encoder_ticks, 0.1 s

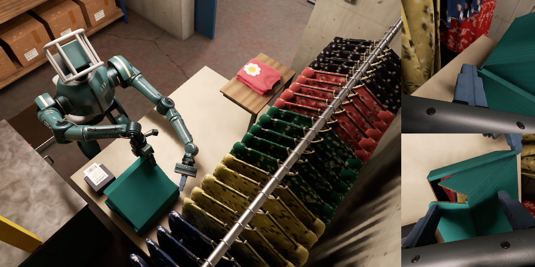R joints 118 3 -107 58 112 -83 -46, 576 1 247, 24 3 -97, 96 12 24, 84. L joints 71 14 -62 32 128 -43 -75, 745 61 102, 53 -79 -30, -83 -55 1, 0. Torso joints 305. Base. Camera 1206 -268 1501, -39 37 -84, 66 75 3
3393,2086,831,2707,3322,1102,1527,84,2861,2204,1345,2414,3509,1556,1191,0,305,0,0,2048

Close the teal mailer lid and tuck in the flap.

3400,2109,827,2764,3303,1136,1561,84,2852,2224,1342,2456,3504,1555,1203,0,305,0,0,2048
